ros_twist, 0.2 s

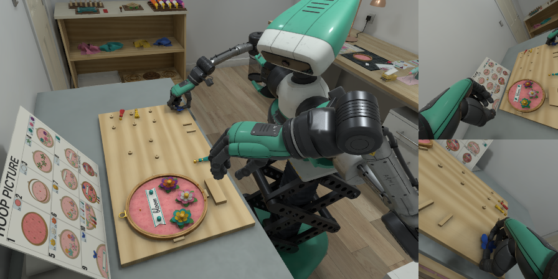R 440 -321 842, 8 2 -100, 99 14 9, 11, tips 17 28 106, 18 64 108, 6 43 74, -10 41 66, -21 39 60. L 440 382 1157, 20 -16 -97, -77 59 -26, 12, tips 15 -33 125, 21 -60 125, 4 -60 126, -12 -61 122, -28 -63 109. Base. Camera 583 724 1504, -21 -76 -61, -97 22 6

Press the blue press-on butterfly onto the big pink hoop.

right_twist: {linear: {x: 0.000, y: 0.000, z: 0.000}, angular: {x: 0.00, y: 0.00, z: 0.00}}
right_gripper: {position: 0.008}
right_thumb: {thumb_x: -0.004, thumb_y: 0.008, thumb_z: -0.001}
right_index: {index_x: -0.002, index_y: -0.012, index_z: 0.000}
right_middle: {middle_x: 0.000, middle_y: 0.000, middle_z: 0.000}
right_ring: {ring_x: 0.000, ring_y: 0.000, ring_z: 0.000}
right_little: {little_x: 0.000, little_y: 0.000, little_z: 0.000}
left_twist: {linear: {x: 0.000, y: 0.000, z: 0.000}, angular: {x: 0.00, y: 0.00, z: 0.00}}
left_gripper: {position: 0.012}
left_thumb: {thumb_x: 0.000, thumb_y: 0.000, thumb_z: 0.000}
left_index: {index_x: 0.000, index_y: 0.000, index_z: 0.000}
left_middle: {middle_x: 0.000, middle_y: 0.000, middle_z: 0.000}
left_ring: {ring_x: 0.000, ring_y: 0.000, ring_z: 0.000}
left_little: {little_x: 0.000, little_y: 0.000, little_z: 0.000}
cmd_vel: {linear: {x: 0.000, y: 0.000}, angular: {z: 0.00}}
